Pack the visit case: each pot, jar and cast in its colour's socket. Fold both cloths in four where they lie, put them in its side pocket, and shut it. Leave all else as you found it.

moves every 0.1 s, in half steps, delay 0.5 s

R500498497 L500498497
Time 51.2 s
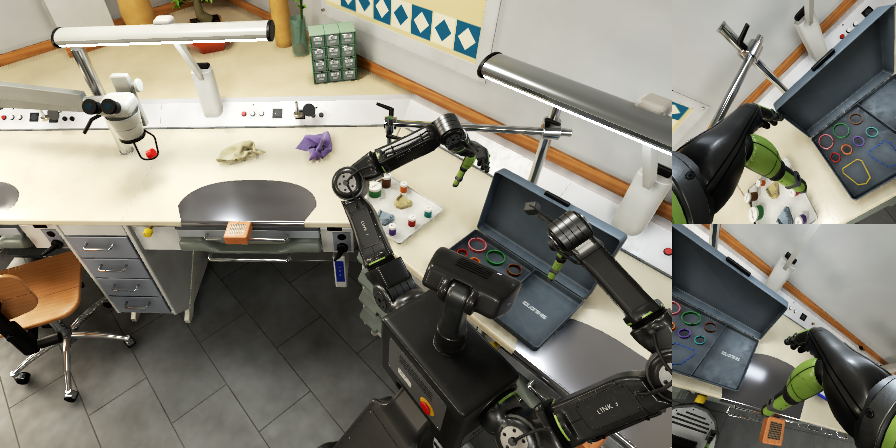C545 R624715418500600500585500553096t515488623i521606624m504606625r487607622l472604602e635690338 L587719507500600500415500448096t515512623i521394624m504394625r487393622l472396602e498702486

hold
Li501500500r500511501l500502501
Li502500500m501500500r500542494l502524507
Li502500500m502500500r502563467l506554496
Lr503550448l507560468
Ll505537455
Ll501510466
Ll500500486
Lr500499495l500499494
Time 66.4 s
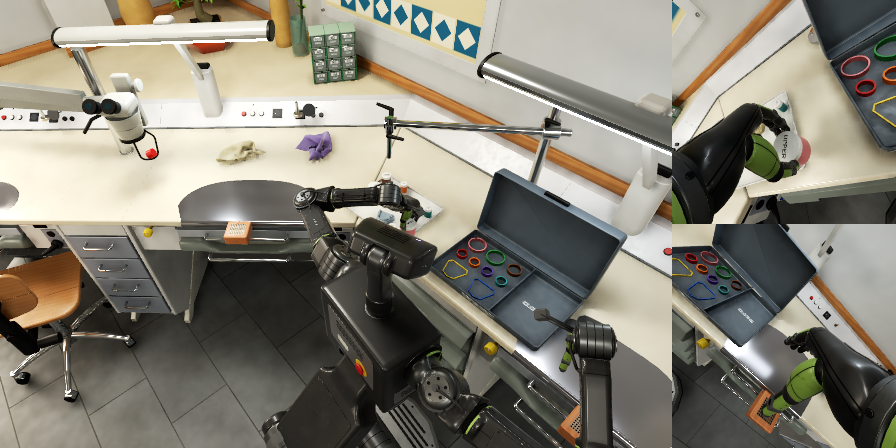C545 R623747383500600500562500578096t515488623i521606624m504606625r487607622l472604602e597740300 L551781519500600500435500424046t515485624i524425625m506423625r490457556l478458551e473762530

L566504492
L563508508499504499500
L562510512500504497500
L559510512501504499500
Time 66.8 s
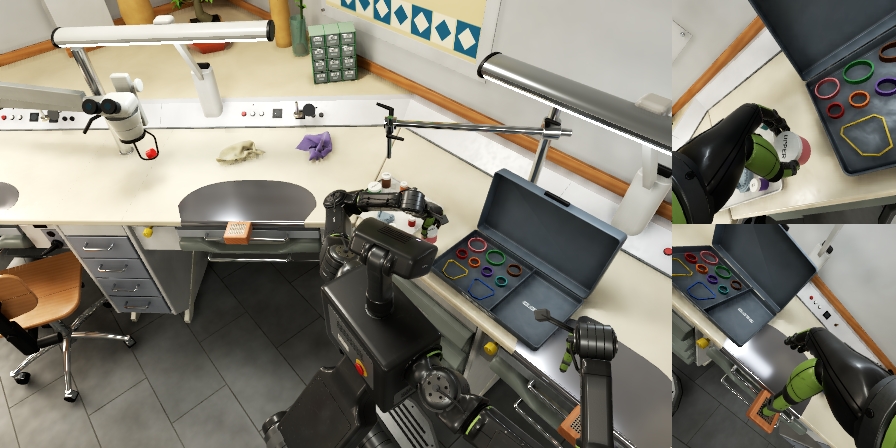C545 R623747382500600500562500578096t515488623i521606624m504606625r487607622l472604602e597740300 L568781510500600500430500428046t515485624i524425625m506423625r490457556l478458551e494762531

L560508511
L560508511500502500500
L561510509499504499500
L554512511
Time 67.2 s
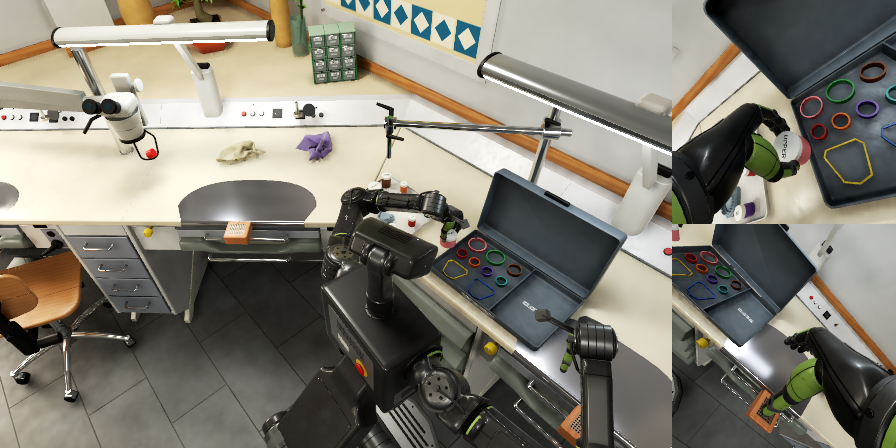C545 R624747382500600500562500578096t515488623i521606624m504606625r487607622l472604602e597740300 L583783509499600500428499431046t515485624i524425625m506423625r490457556l478458551e505762529

L540514512
L526518513501500499500
L519520512
L512518511
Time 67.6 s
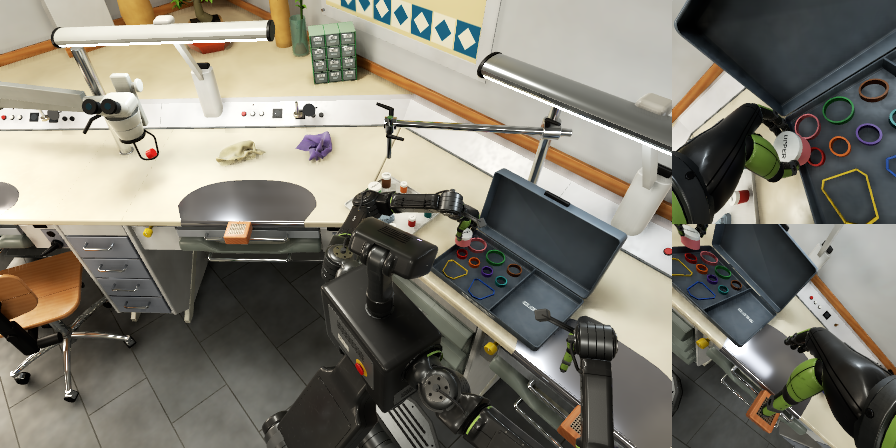C545 R624747382500600500562500578096t515488623i521606624m504606625r487607622l472604602e597740300 L597785511499600500426499433046t515485624i524425625m506423625r490457556l478458551e515763526

L507514507
L504508504
hold
hold
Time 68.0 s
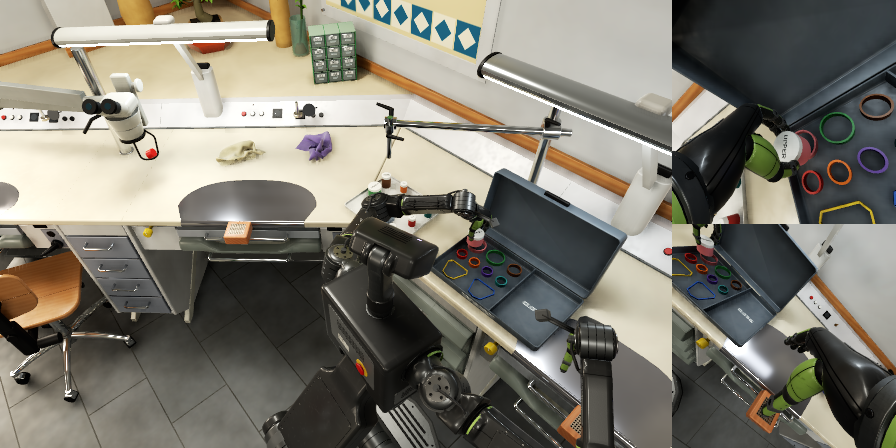C545 R624747382500600500562500578096t515488623i521606624m504606625r487607622l472604602e597740300 L605789513499600500425499433046t515485624i524425625m506423625r490457556l478458551e519765524

hold
hold
L496496502
L493496502e493494505
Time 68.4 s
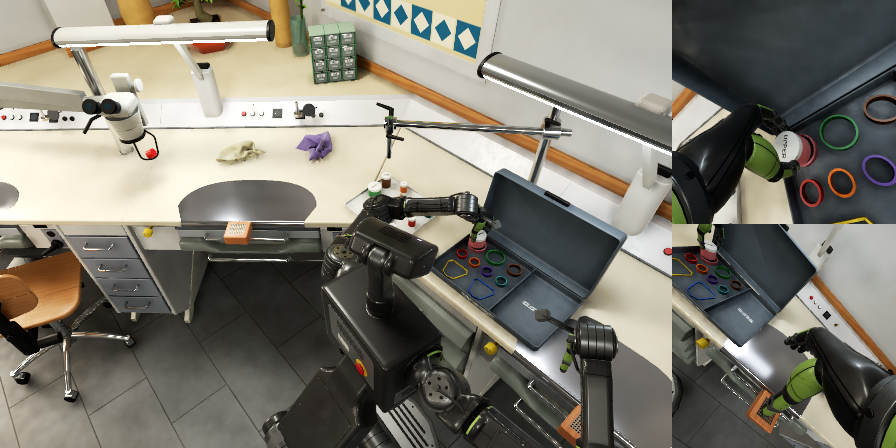C545 R624747382500600500562500578096t515488623i521606624m504606625r487607622l472604602e597740300 L608792515500600500425500433046t515485624i524425625m506423625r490457556l478458551e520766524

hold
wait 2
L499504501
L501508501
L501510501
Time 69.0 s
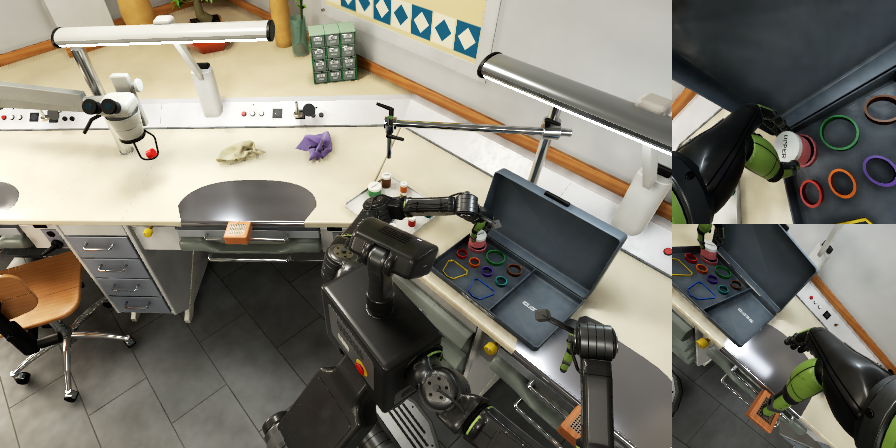C545 R624747382500600500562500578096t515488623i521606624m504606625r487607622l472604602e597740300 L607791515500600500425500433046t515485624i524425625m506423625r490457556l478458551e519765524

L499510501
L497510500
L496514502
L496518502
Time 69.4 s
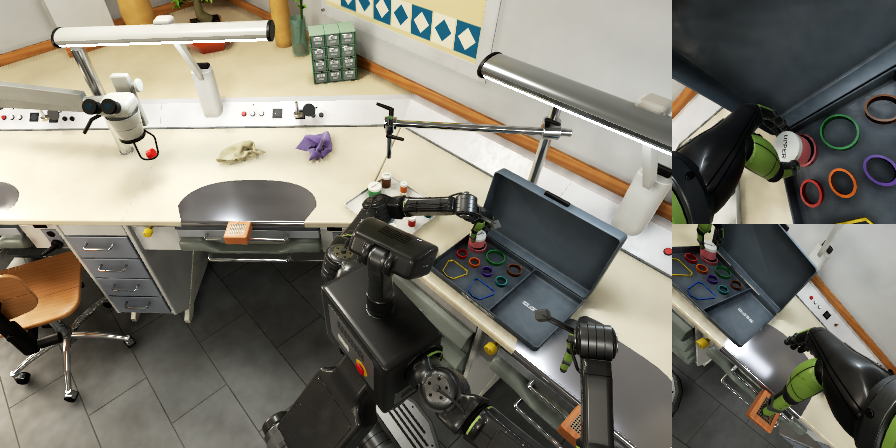C545 R624747382500600500562500578096t515488623i521606624m504606625r487607622l472604602e597740300 L607792515500600500425500433046t515485624i524425625m506423625r490457556l478458551e519765524

L496520504
L495520506
L493518505
Lt499479497i499510499m500510498
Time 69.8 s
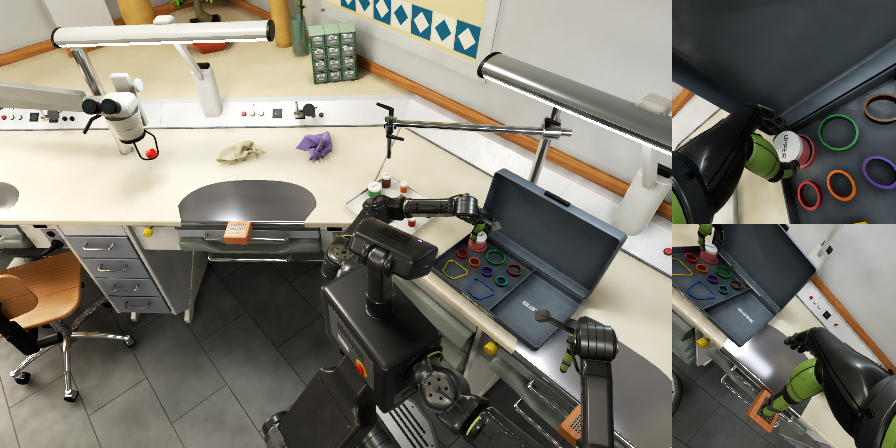C545 R623747382500600500562500578096t515488623i521606624m504606625r487607622l472604602e597740300 L608794515500600500425500434046t516485624i524425625m506424625r490457556l478458551e519766524

hold
hold
L493508505
L495500503
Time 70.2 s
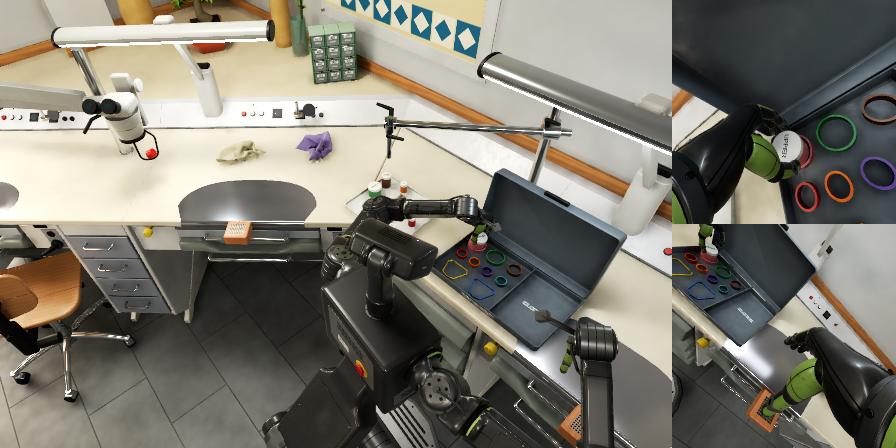C545 R623747382500600500562500578096t515488623i521606624m504606625r487607622l472604602e597740300 L608794514501600500425501434046t517485624i524425625m506424624r490457556l478458551e519767524

L496492502
L497488497
L498488496
hold
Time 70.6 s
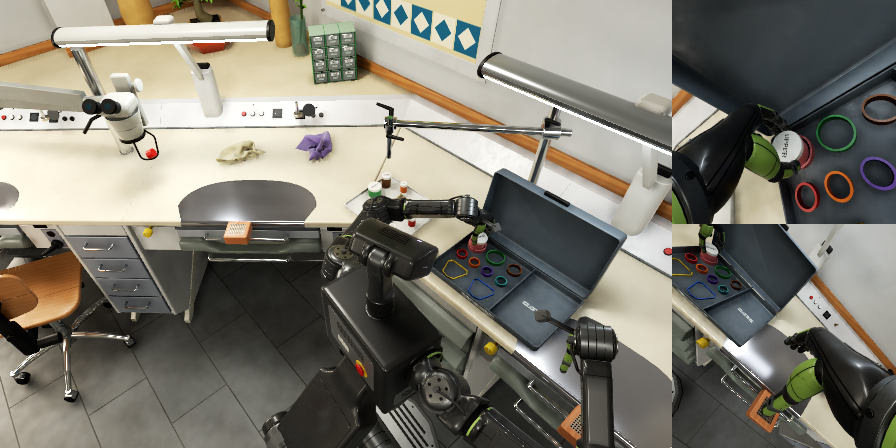C545 R623747382500600500562500578096t515488623i521606624m504606625r487607622l472604602e597740300 L608794514501600500425500434046t517485624i525425625m507424624r490457556l478458551e519766524

L497494500
hold
hold
hold
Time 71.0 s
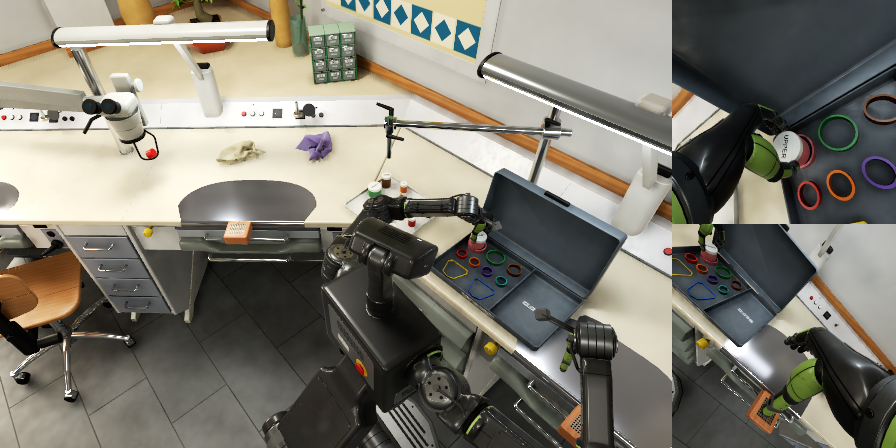C545 R624747383500600500562500578096t515488623i521606624m504606625r487607622l472604602e597740300 L608793514500600500426500433046t515485624i524425626m506424625r490457556l478458551e520766524

L501500499
L504500498
L501502499
L499504499t502478496i498510498
L497506500
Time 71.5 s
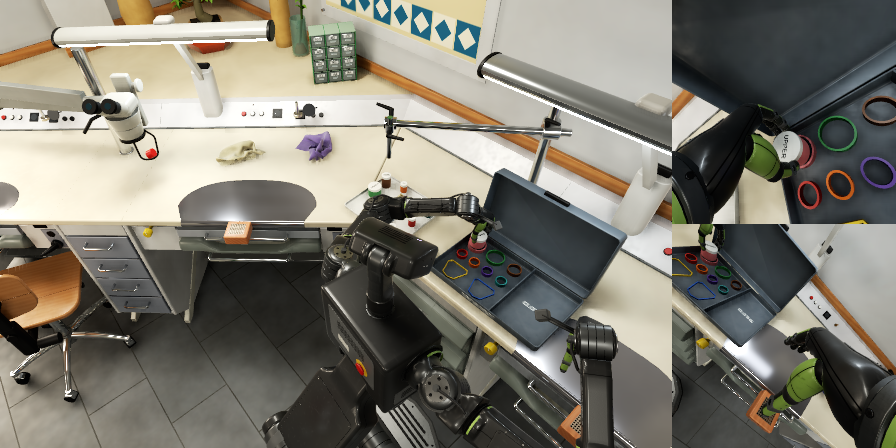C545 R624747382500600500562500578096t515488623i521606624m504606625r487607622l472604602e597740300 L608792514500600500425500433046t515485624i524425626m506424625r490457556l478458551e520765524

L497504500
L497504503
L499504501
L497502500
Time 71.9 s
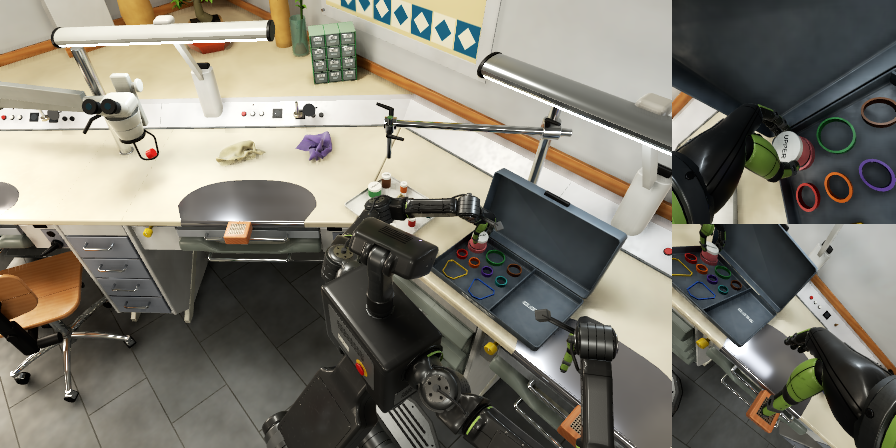C545 R624747382500600500562500578096t515488623i521606624m504606625r487607622l472604602e597740300 L609793514500600500425500433046t515485624i524425625m506424625r490457556l478458551e521766523

hold
hold
hold
L499502501
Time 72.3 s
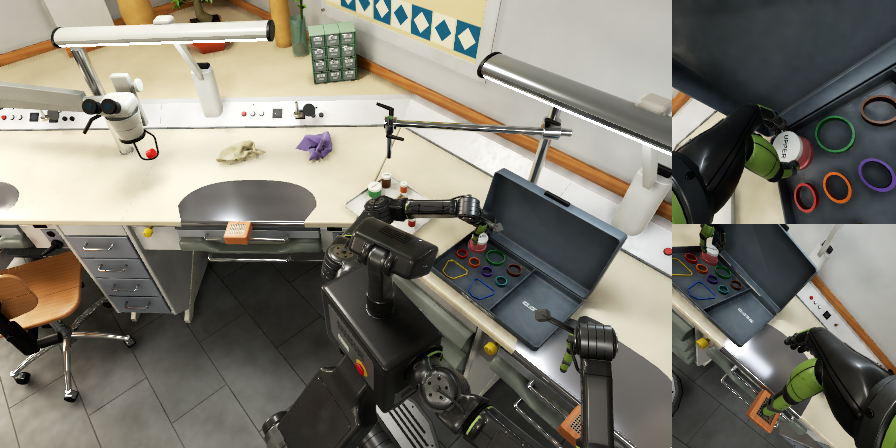C545 R624747382500600500562500578096t515488623i521606624m504606625r487607622l472604602e597740300 L609794514500600500425500433046t515485624i524425625m506424625r490457556l478458551e520766523

L497504503
L496506502
L496506502
hold
hold
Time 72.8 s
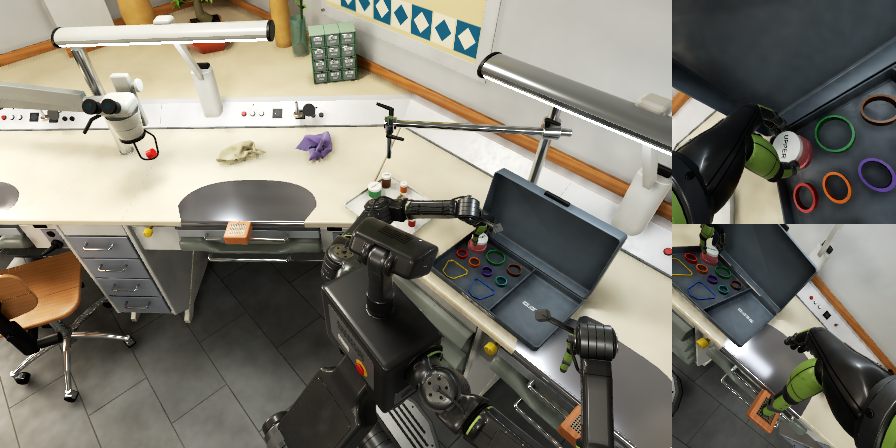C545 R624747382500600500562500578096t515488623i521606624m504606625r487607622l472604602e597740300 L609795514500600500425500433046t515485624i524425625m506424625r490457556l478458551e520767523

hold
Lt501489499i499505499m500505499
Lt500501500i500501500m500501500
Lt500502500i500498500m500498500
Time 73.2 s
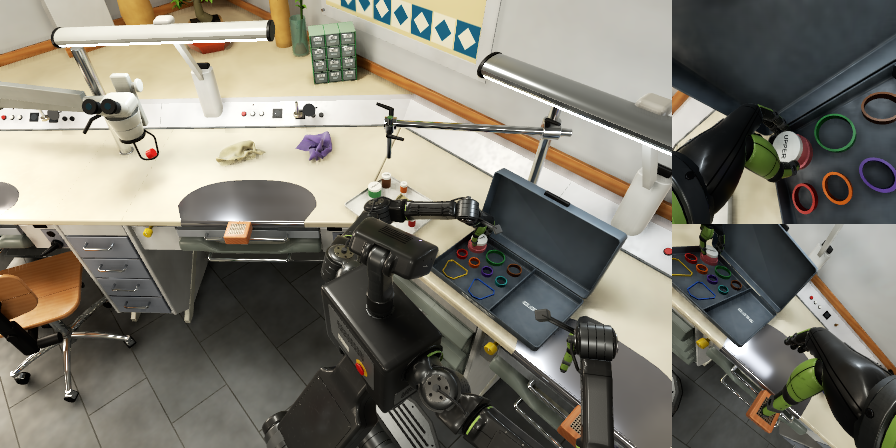C545 R624747382500600500562500578096t515488623i521606624m504606625r487607622l472604602e597740300 L609796514500600500425500433046t515485624i524425625m506424625r490457556l478458551e520767523

Lt500504500i500496500m500496500
Lt500506500i500490500m500492500r500501502l500501501
Lt500504500i500492500m500494500r500502504l501502505
Lt500501500r500501503l500501504
Li500499500r500501506l501502504
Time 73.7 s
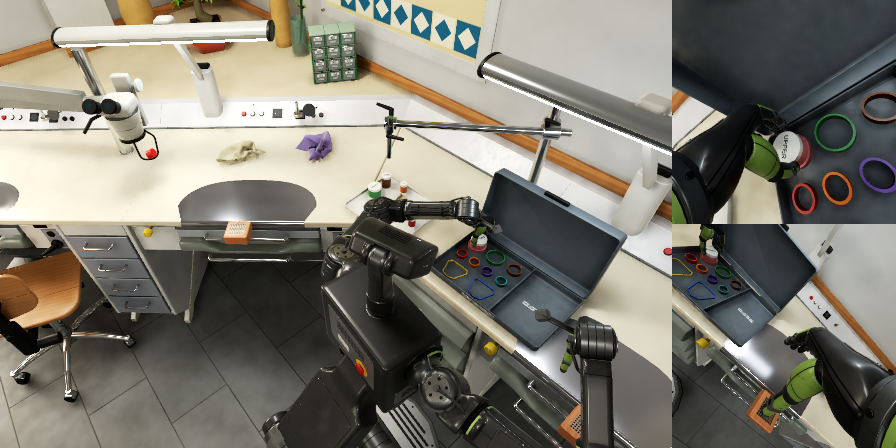C545 R624747382500600500562500578096t515488623i521606624m504606625r487607622l472604602e597740300 L609796514500600500425500433049t515488625i524424625m506423625r490457556l478458551e520767523

Ll501501504
Lr500501505l501501504
Lr500500502
Lr500500502
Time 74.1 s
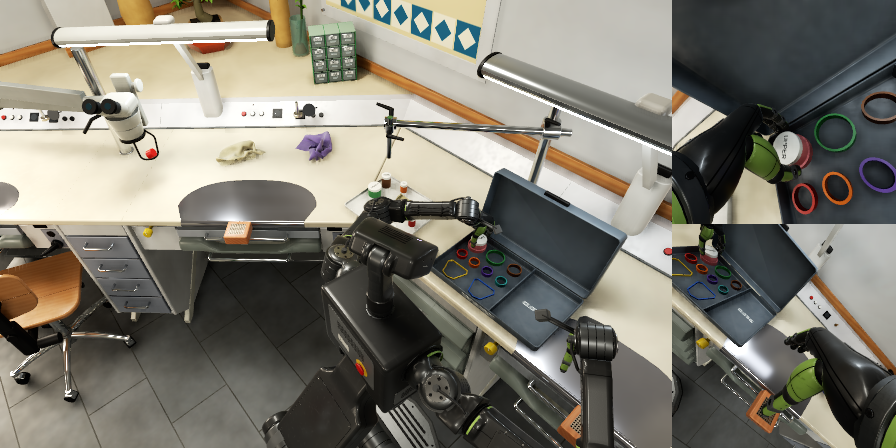C545 R624747382500600500562500578096t515488623i521606624m504606625r487607622l472604602e597740300 L609796514500600500425500433062t515492625i524415625m506416625r490459560l478460554e520767523

hold
L497494500
L497488500
L497476500
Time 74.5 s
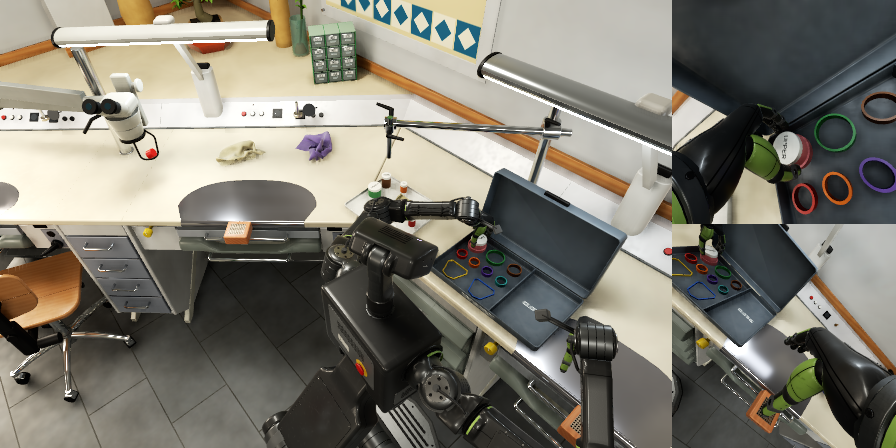C545 R624747382500600500562500578096t515488623i521606624m504606625r487607622l472604602e597740300 L609796514500600500425500433061t515491625i524415625m506416625r490460565l479461559e520767523

L496466499
L489458498t500501500i500499500m500499500
L473456497e488476511
L456460501t500502500i500498500m500498500
L444464503500502500500t500501500
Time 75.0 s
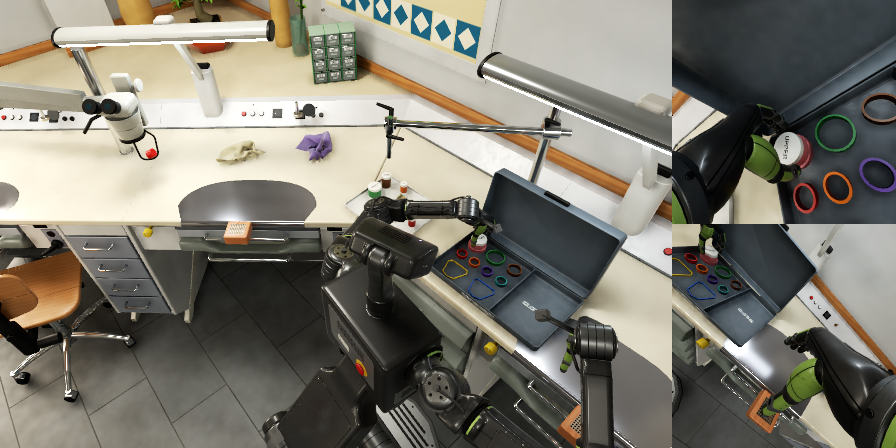C545 R624747382500600500562500578096t515488623i521606624m504606625r487607622l472604602e597740300 L609794514500600500425500433061t515491625i524415625m506416625r490460566l479461559e520766523

L431474511500504500500
L421488523500506500500
L414496530500506500500
L414498530500508500500
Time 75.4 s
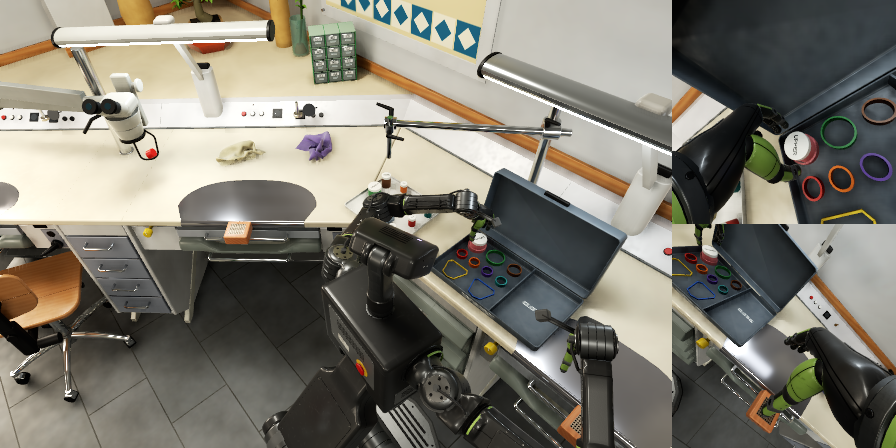C545 R624747382500600500562500578096t515488623i521606624m504606625r487607622l472604602e597740300 L604786514500600500425500433063t515492625i524414626m506414625r490460566l479461559e518762525

L414498530499508501500
L414496530499506501500
L414496530500506500500
L414498530500508500500
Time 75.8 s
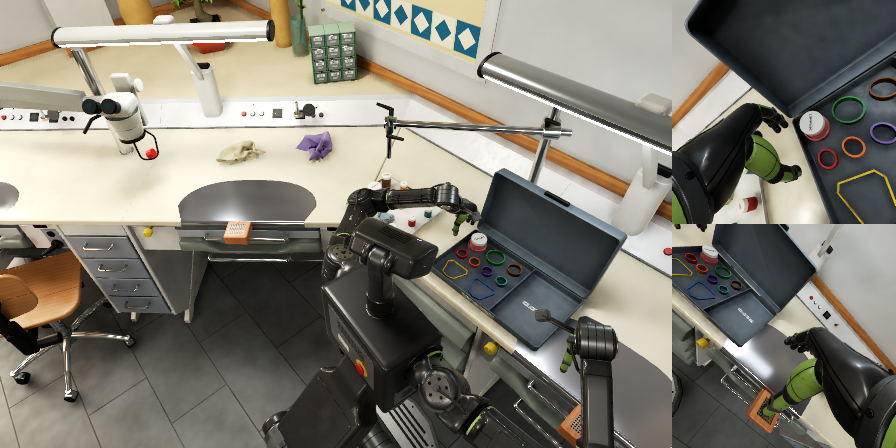C545 R624747382500600500562500578096t515488623i521606624m504606625r487607622l472604602e597740300 L588782518500600501423501436064t515493625i524413626m506414625r490460566l479461559e502762530

L414498530500508500500
L414496530500508500500
L415496529500506500500t500501500
R499498499 L415496529500506500500
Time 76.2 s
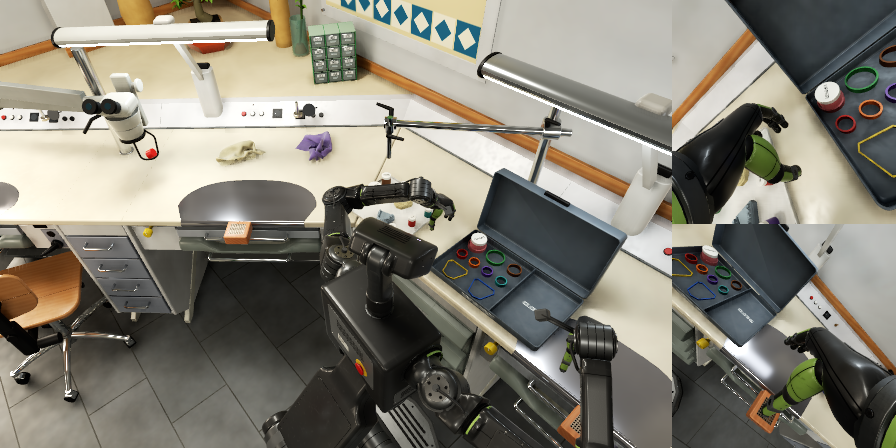C545 R623747382500600500562500578096t515488623i521606624m504606625r487607622l472604602e597740300 L570782524500600501420500440064t515493625i524413626m506414625r490460566l479461559e480759531

L421498537497510500500
L434498553499514499500
L444498565500516500500e453472466
L449498572500518500500e470486476
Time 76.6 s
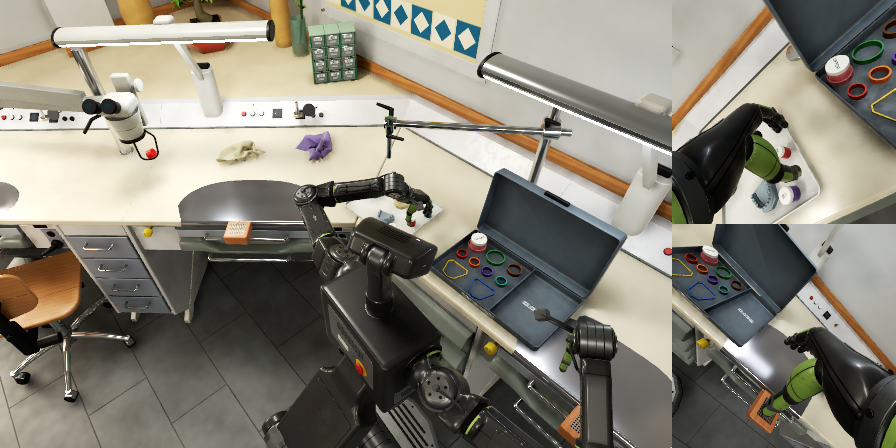C545 R623747382500600500562500578096t515488623i521606624m504606625r487607622l472604602e597740300 L551782531500600501417501445065t515493625i524413626m506414625r490460566l479461559e456752526

L453498576500518500500e479494484
L452498578500518500500
L452500575501520501500
L452500575501520501500
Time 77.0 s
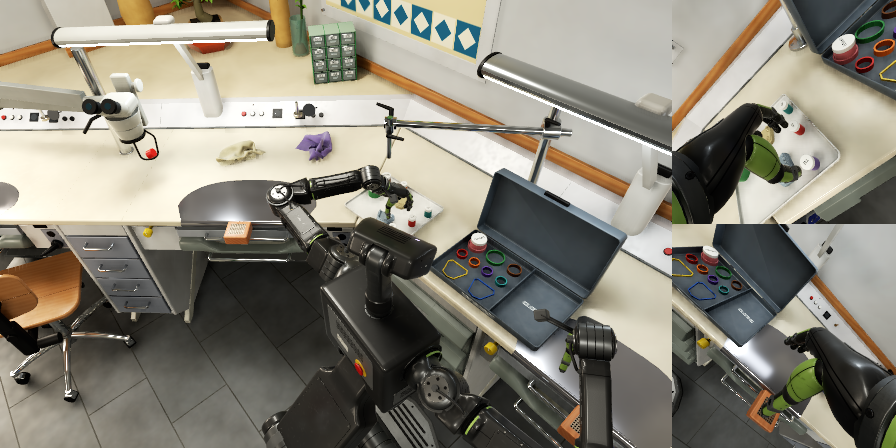C545 R623747382500600500562500578096t515488623i521606624m504606625r487607622l472604602e597740300 L536782541500600500412500453065t515493625i524413626m506414625r490460566l479461559e440742517

L459500573500518500500
L469502571500516500500
L481506569501514501500
L495510565501512501500
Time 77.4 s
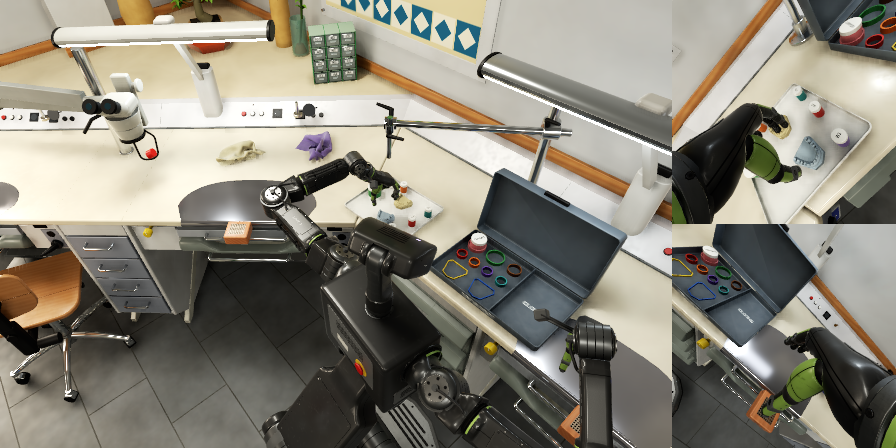C545 R623747382500600500562500578096t515488623i521606624m504606625r487607622l472604602e597740300 L526782558500600500406500466065t515493625i524413626m506414625r490460566l479461559e438741515

L506512562501508501500
L511512563500506500500
L512516553500506500500
L510522533
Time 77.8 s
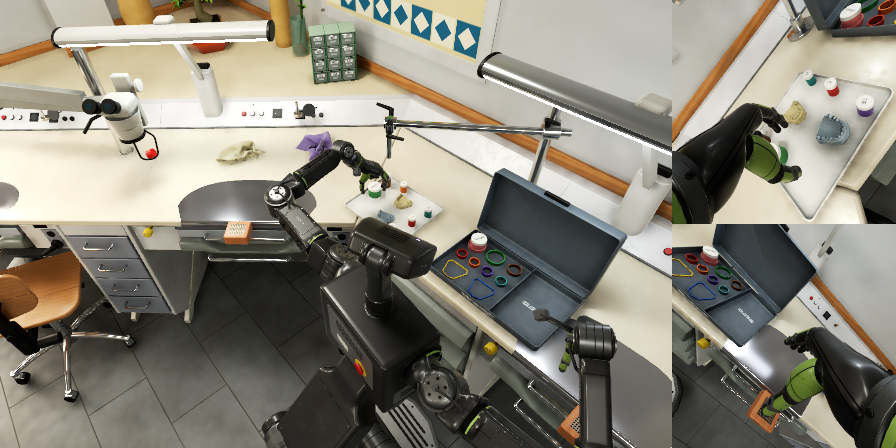C545 R623747382500600500562500578096t515488623i521606624m504606625r487607622l472604602e597740300 L519783574500600500403500477065t515493625i524413626m506414625r490460566l479461559e443744519

L509518516
L506512508
L503506503
hold
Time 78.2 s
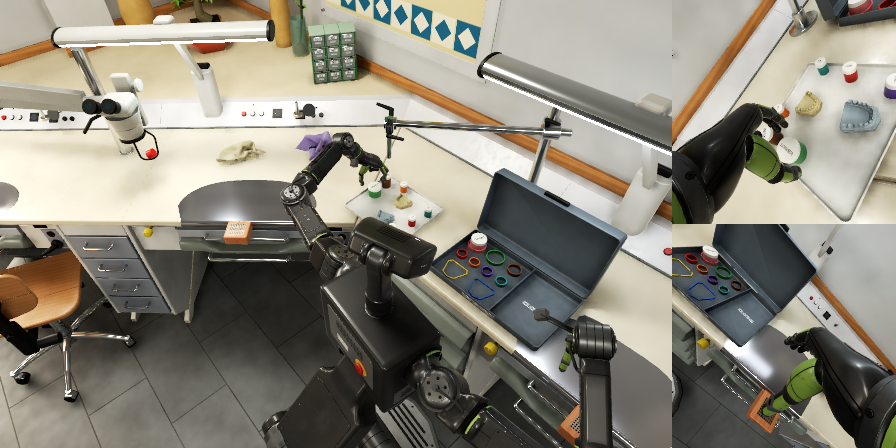C545 R623747383500600500562500578096t515488623i521606624m504606625r487607622l472604602e597740300 L521786588501600499401500483065t515493625i524413626m506414625r490460566l479461559e455751526

L501498499
hold
hold
hold
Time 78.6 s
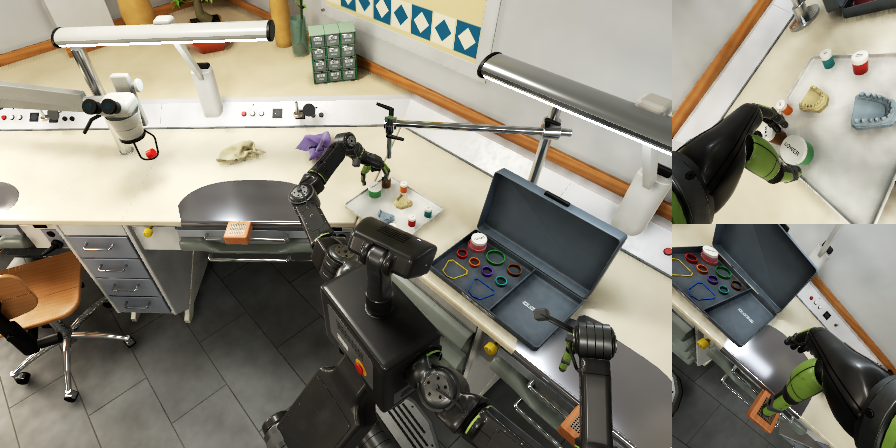C545 R623747383500600500562500578096t515488623i521606624m504606625r487607622l472604602e597740300 L522790590500600499401500483065t515493625i524413626m506414625r490460566l479461559e459752527

hold
L503496497
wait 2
L500498497
hold
L499500499t500499500
L500508500
